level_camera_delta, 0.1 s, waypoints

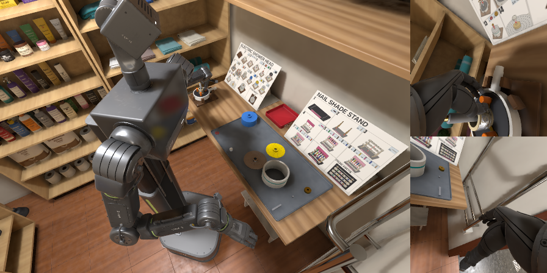R 39 787 205, 0 100 0, 96 0 -27, 81, tips 13 -10 103, 18 89 104, 3 90 105, -11 90 102, -24 88 86. L -93 847 1195, -26 97 4, -15 0 -99, 19, tips 13 -23 105, 20 -55 105, 5 -55 105, -8 -33 53, -18 -33 48. Base. Camera 925, -8 75 65, 99 11 0

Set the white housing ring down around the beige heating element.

Rt500500500 L507482494500500499501t500500500i500500500m500500500r500499502l500501501 B500500500
